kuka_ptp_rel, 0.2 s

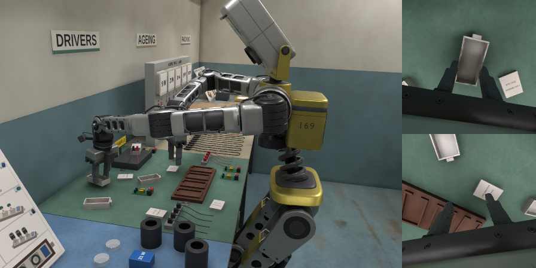R joints 94 25 -108 104 -90 74 37, 401 -62 68, 0 0 -100, 66 -75 0, 58. L joints 82 8 -97 37 90 -71 11, 629 115 37, 14 -4 -99, -32 -95 -1, 39. Torso joints 390. Base. Camera 61 1097 545, 19 -94 -29, -98 -21 4

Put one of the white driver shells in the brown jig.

R: PTP_REL {A1 0.15, A2 0.06, A3 0.11, A4 0.06, A5 0.17, A6 0.13, A7 -0.04}
L: PTP_REL {A1 3.04, A2 5.97, A3 -1.40, A4 13.63, A5 -0.61, A6 -1.06, A7 8.98}
L: GRIP(33.1)
SET_torso({t1 -1.5})
